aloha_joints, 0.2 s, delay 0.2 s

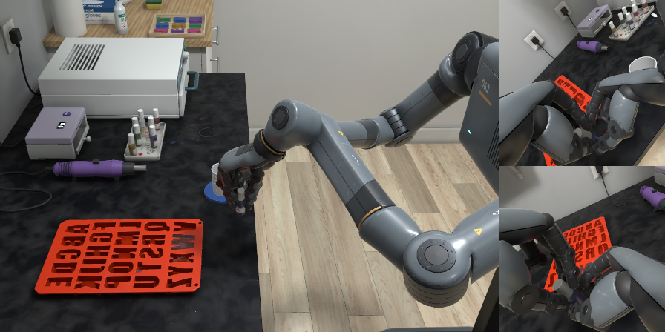R joints 20 26 -28 109 35 -52 80, 616 -16 100, 8 86 -50, 96 -20 -19, 6, tips 18 30 124, 25 60 124, 6 45 64, -14 43 56. L joints 58 35 -54 103 39 -79 53, 617 -9 138, 0 0 -100, -96 30 0, 10, tips 16 -30 124, 24 -55 124, 6 -57 125, -14 -43 56. Torso joints 601. Camera 642 875 808, -4 -82 -57, -100 4 2
[1.009, 0.608, -0.944, 1.798, 0.686, -1.383, 0.927, 0.10, 0.016, -0.030, 0.124, 0.024, -0.055, 0.124, 0.006, -0.057, 0.125, -0.014, -0.043, 0.056, 0.349, 0.454, -0.489, 1.905, 0.604, -0.907, 1.401, 0.06, 0.018, 0.030, 0.124, 0.025, 0.060, 0.124, 0.006, 0.045, 0.064, -0.014, 0.043, 0.056, 0.601]

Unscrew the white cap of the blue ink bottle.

[1.007, 0.608, -0.946, 1.797, 0.686, -1.382, 0.924, 0.31, 0.016, -0.024, 0.124, 0.025, -0.071, 0.124, 0.006, -0.070, 0.124, -0.014, -0.042, 0.061, 0.349, 0.456, -0.487, 1.906, 0.607, -0.908, 1.401, 0.00, 0.021, 0.041, 0.121, 0.024, 0.051, 0.121, 0.006, 0.045, 0.064, -0.013, 0.043, 0.056, 0.601]
